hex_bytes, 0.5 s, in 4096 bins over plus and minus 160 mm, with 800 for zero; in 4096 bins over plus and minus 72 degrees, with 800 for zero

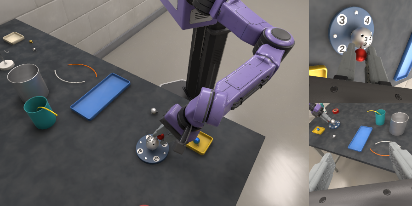R -177 271 997, -11 44 -89, -99 -2 11, 94. L 16 569 378, -51 84 18, -70 -53 47, 20. Camera 636, -1 75 67, 100 1 0

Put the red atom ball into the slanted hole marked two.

7FF8017FF8008008000008028208029887FDB24D33
